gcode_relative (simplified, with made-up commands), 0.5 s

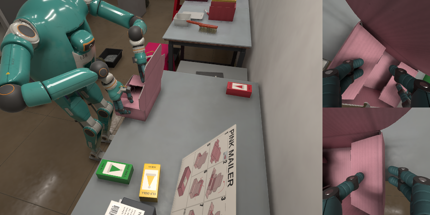R 466 -230 73, 30 18 -94, 2 -98 -18, 47, tips 0 -33 146, 12 31 147, -12 32 147. L 495 -60 103, 24 -32 -91, 47 -78 40, 50, tips 0 34 146, 12 -33 146, -12 -33 146. Base. Camera 823 -827 726, -22 68 -70, 96 28 -3

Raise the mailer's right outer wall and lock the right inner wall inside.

T1 G91 G1 X0.8 Y-2.2 Z-27.9 A-9.7 B1.5 C-3.2 S37.4
T1 M100 (thumb) 0.0 0.5 -0.3
T1 M100 (index) 0.0 -8.2 0.0
T1 M100 (middle) 0.0 -8.2 0.0
T2 G91 G1 X0.0 Y0.0 Z0.0 A0.0 B0.0 C0.0 S70.1
T2 M100 (index) 0.0 -1.4 0.0
